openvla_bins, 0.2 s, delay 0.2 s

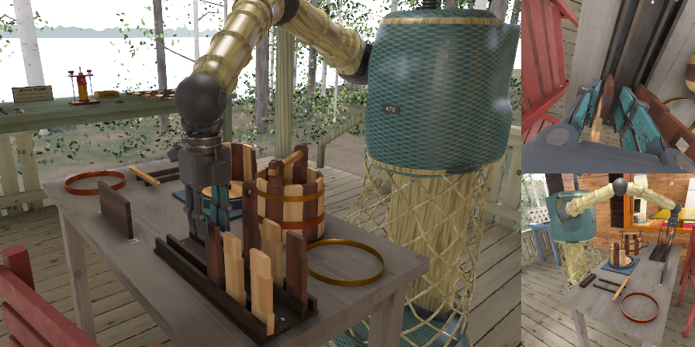R -96 94 779, 2 94 34, 78 -23 58, 34. Base. Camera 1271, 1 -95 -32

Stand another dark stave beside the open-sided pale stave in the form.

128 128 128 128 128 128 1 128 128 128
